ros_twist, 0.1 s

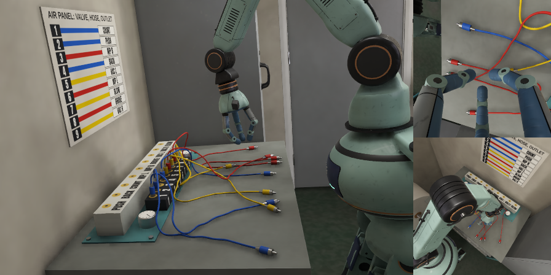R 350 -121 952, -20 6 -98, 93 -31 -21, 24, tips 0 -20 146, 18 10 147, -17 10 146. Base. Camera 253 1000 1271, 18 -95 -26, -98 -16 -11

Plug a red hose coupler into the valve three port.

twist: {linear: {x: -0.129, y: -0.096, z: -0.102}, angular: {x: 0.04, y: 0.16, z: 0.77}}
gripper: {position: 0.025}
thumb: {thumb_x: 0.000, thumb_y: 0.000, thumb_z: 0.000}
index: {index_x: 0.000, index_y: 0.000, index_z: 0.000}
middle: {middle_x: 0.000, middle_y: 0.000, middle_z: 0.000}
cmd_vel: {linear: {x: 0.000, y: 0.000}, angular: {z: 0.00}}
